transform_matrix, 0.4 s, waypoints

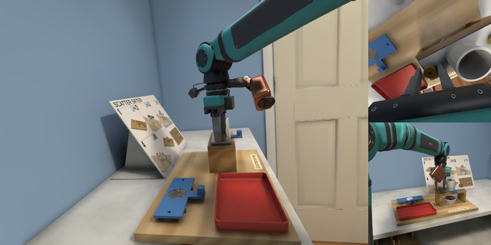R 653 60 132, 0 0 -100, 61 -79 0, 36. Camera 162 400 279, 90 -41 -16, -43 -90 -10
matrix: 0.789 0.614 -0.001 0.653 0.614 -0.789 -0.005 0.060 -0.003 0.003 -1.000 0.132; gripper: 0.036

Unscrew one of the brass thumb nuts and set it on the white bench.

matrix: 0.928 0.373 -0.002 0.653 0.373 -0.928 0.004 0.059 -0.001 -0.005 -1.000 0.132; gripper: 0.015
